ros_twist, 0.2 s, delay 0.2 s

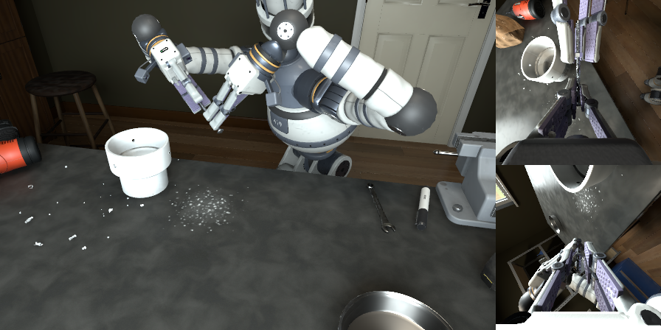R 432 143 165, -10 86 -49, -41 -49 -77, 20. L 419 205 141, 47 -40 -79, -88 -31 -36, 5. Camera 738 812 460, -46 -70 -54, -84 55 0

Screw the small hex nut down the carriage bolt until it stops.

right_twist: {linear: {x: -0.003, y: -0.003, z: 0.001}, angular: {x: 0.19, y: -1.79, z: 1.04}}
right_gripper: {position: 0.000}
left_twist: {linear: {x: 0.000, y: 0.000, z: 0.000}, angular: {x: 0.00, y: 0.00, z: 0.00}}
left_gripper: {position: 0.000}
